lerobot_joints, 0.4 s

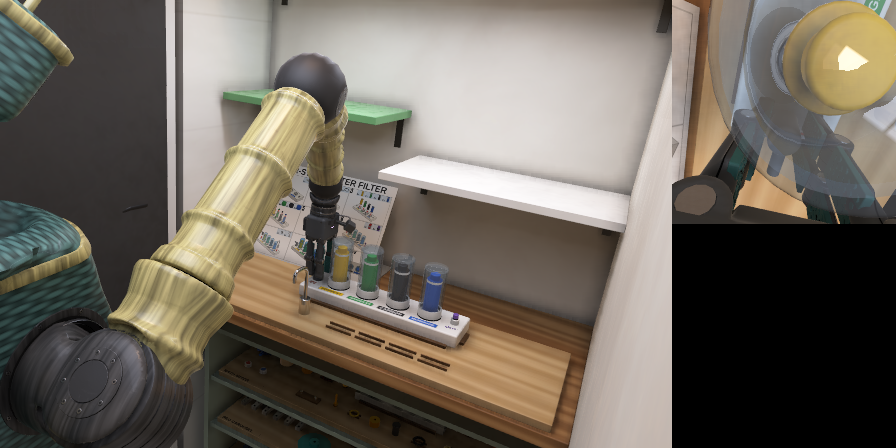R joints 132 2 17 81 -18 -53 116, 867 -97 907, 1 -1 -100, -100 9 -1, 31. Torso joints 522. Base. Camera -315 -625 1479, 87 36 -33, 41 -91 9
{"j1.pos": 132.3, "j2.pos": 1.9, "j3.pos": 16.9, "j4.pos": 81.3, "j5.pos": -17.7, "j6.pos": -53.4, "j7.pos": 116.1, "grip.pos": 27, "t1.pos": 521.8, "forward.pos": 0.0, "left.pos": 0.0, "turn_left.pos": 0.0}

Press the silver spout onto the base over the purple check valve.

{"j1.pos": 132.7, "j2.pos": 2.0, "j3.pos": 17.0, "j4.pos": 81.5, "j5.pos": -17.6, "j6.pos": -53.4, "j7.pos": 116.1, "grip.pos": 32, "t1.pos": 522.2, "forward.pos": 0.0, "left.pos": 0.0, "turn_left.pos": 0.0}
